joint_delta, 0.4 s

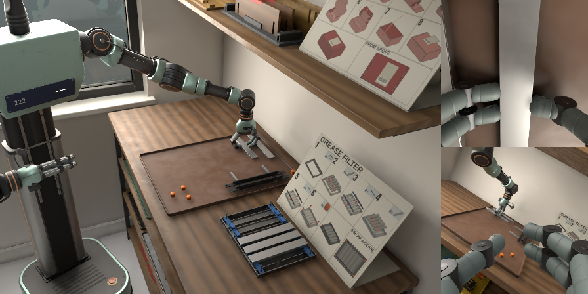R joints -12 13 122 99 -80 -13, 356 -43 254, 6 100 -1, 84 -4 53, 18, tips 0 -18 146, 12 17 147, -12 17 147. L joints 23 53 35 49 -77 28, 387 717 4, 0 1 -100, -35 -94 -1, 23, tips 0 21 129, 12 -19 130, -12 -19 130. Torso joints 803. Base. Camera 1417 -427 974, -61 59 -53, 68 73 2

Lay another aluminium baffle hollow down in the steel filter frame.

R499501500501501499500t500501500i500500500m500500500 L456541593545450538485t500494498i500505498m500506498 B500500500
